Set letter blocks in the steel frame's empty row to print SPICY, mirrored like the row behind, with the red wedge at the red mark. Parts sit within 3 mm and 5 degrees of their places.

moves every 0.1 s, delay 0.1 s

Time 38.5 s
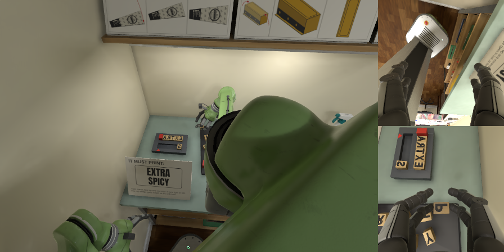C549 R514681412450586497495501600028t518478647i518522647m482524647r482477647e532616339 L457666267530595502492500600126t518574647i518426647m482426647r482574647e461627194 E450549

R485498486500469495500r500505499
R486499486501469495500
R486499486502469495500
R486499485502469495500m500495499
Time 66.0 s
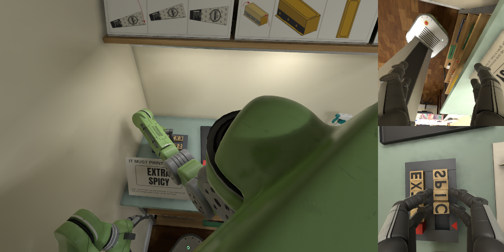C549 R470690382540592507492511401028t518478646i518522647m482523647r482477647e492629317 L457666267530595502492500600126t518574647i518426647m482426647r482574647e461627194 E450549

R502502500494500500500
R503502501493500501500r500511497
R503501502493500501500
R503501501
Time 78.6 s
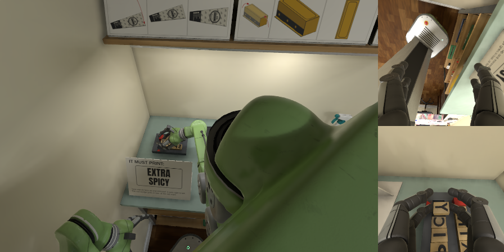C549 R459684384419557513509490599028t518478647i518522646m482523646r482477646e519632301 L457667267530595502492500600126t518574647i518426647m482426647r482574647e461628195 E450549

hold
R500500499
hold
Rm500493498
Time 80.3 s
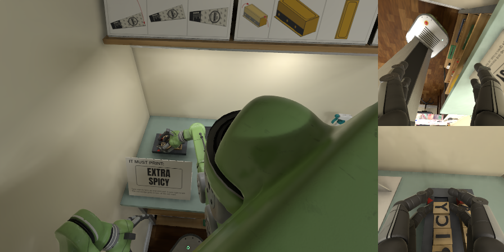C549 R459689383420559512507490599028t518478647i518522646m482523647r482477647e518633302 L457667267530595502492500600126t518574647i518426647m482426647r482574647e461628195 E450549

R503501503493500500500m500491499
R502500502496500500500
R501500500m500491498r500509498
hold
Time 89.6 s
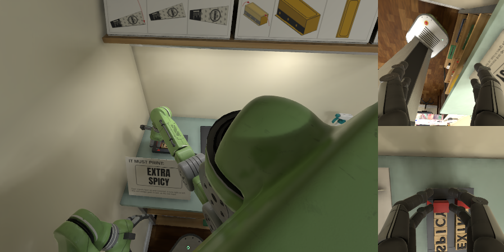C549 R451686384474596512506489599028t518478647i518522647m482523647r482477647e504622309 L457666267530595502492500600126t518574647i518426647m482426647r482574647e461627195 E450549

R500501497
R501501499498500500500
R501502501495500500500m500492497
R501503503493500501500
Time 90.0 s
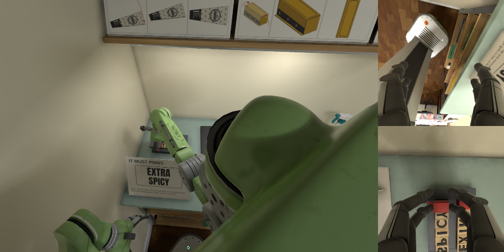C549 R451688384474596510506491599028t518478647i518522647m482523647r482477647e504622311 L457666267530595502492500600126t518574647i518426647m482426647r482574647e461627195 E450549

R501503503493500501500
R501504502m500491498r500509498
R500503500
Rm500492498
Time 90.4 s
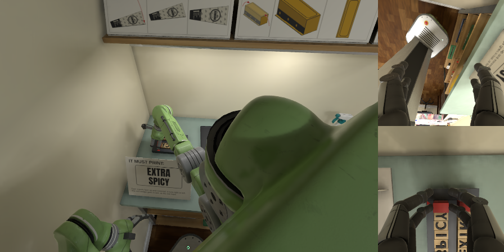C549 R451690385473596502506499600028t518478647i518522647m482522646r482477647e503621315 L457666267530595502492500600126t518574647i518426647m482426647r482574647e461627194 E450549

hold
hold
hold
Rt500494500i500506500m500498498r500504498
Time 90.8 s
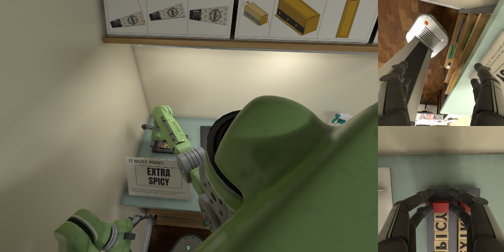C549 R451690385473596502506499600028t518478647i518522647m482522646r482477647e503621315 L457666267530595502492500600126t518574647i518426647m482426647r482574647e461627195 E450549

Rt500493500i500507500m500501499r500501498
Rt500494500m500502499r500500498
Rm500502499r500499499
Rm500502500r500498500
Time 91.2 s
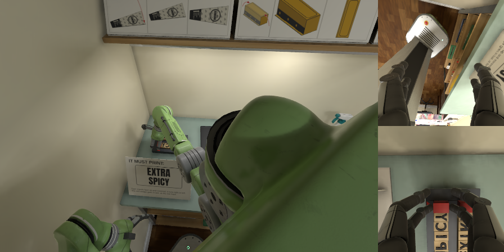C549 R451690385473596502506499600040t518471647i518528647m482524646r482476645e503621315 L457666267530595502492500600126t518574647i518426647m482426647r482574647e461627195 E450549

Ri500501500m500504501r500497501
Rr500496501
Rm500503501r500496501
Rm500503501
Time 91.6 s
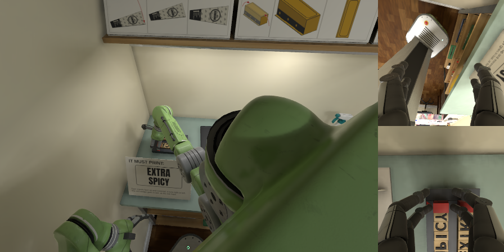C549 R451690385473596503506499600043t518471647i518529647m482527646r482473646e503621315 L457666267530595502492500600126t518574647i518426647m482426647r482574647e461627195 E450549

Rm500503501
Rm500504500
R501498500t500495500i500505500m500509500r500495500
R501494500t500489500i500511500m500517500r500489500
R502487499500500501500t500488500i500513500m500522500r500487500
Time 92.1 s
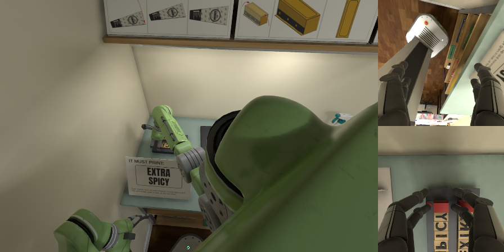C549 R451689385473596503506499600048t518468647i518532647m482530646r482468646e503621315 L457666267530595502492500600126t518574647i518426647m482426647r482574647e461627195 E450549

R503480499500500503500m500521499e504498497
R508472499500500507500t500496500m500518499e510500493
R514465498501500514500m500502500
R522460497501500521500m500494501
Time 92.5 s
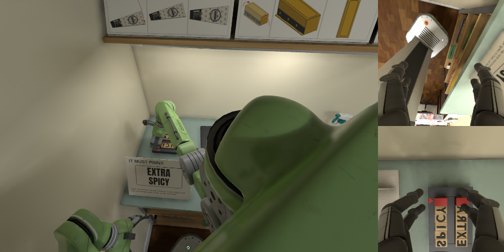C549 R453680384466594503506499600069t518457647i518543647m482552646r482457646e505620313 L457666267530595502492500600126t518574647i518426647m482426647r482574647e461627194 E450549

R528458496501500526500m500492501
R530460497502500528500m500494500
R527464497502499526500
R521472498501499521500
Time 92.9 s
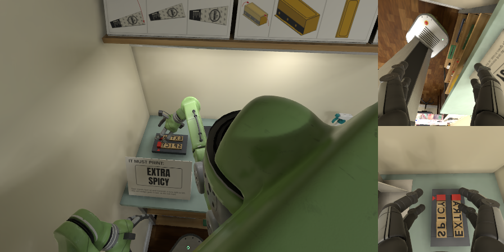C549 R463663384434575506507499600070t518457647i518543647m482544646r482457646e516621305 L457666267530595502492500600126t518574647i518426647m482426647r482574647e461627195 E450549

R514481499501500515500
R508490499500500509500
hold
hold
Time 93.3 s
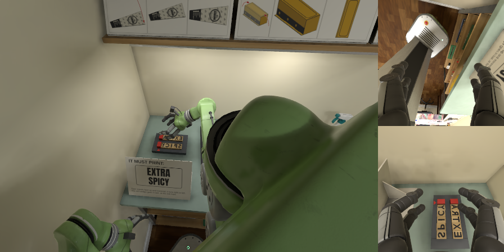C549 R468655384422562506507499600070t518457647i518543647m482543646r482457646e520621303 L457666267530595502492500600126t518574647i518426647m482426647r482574647e461627195 E450549

hold
hold
hold
R500500498
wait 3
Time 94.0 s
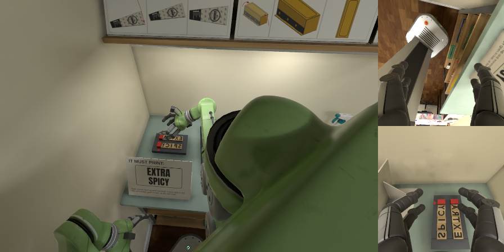C549 R468656383421562505506499600070t518457647i518543647m482543646r482457646e520621303 L457666267530595502492500600126t518574647i518426647m482426647r482574647e461627195 E450549

hold
hold
hold
hold
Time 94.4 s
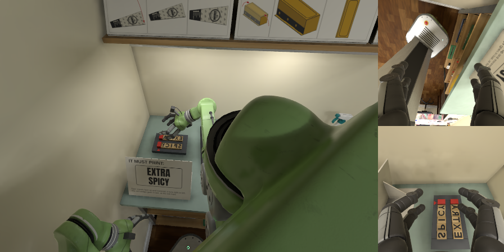C549 R468656383422562505506499600070t518457647i518543647m482543646r482457646e520621303 L457666267530595502492500600126t518574647i518426647m482426647r482574647e461627195 E450549

hold
hold
hold
hold
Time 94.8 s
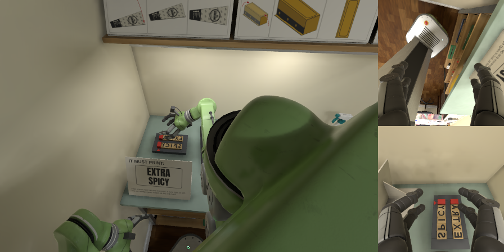C549 R468656383422562505506499600070t518457647i518543647m482543646r482457646e520621303 L457666267530595502492500600126t518574647i518426647m482426647r482574647e461627195 E450549

done
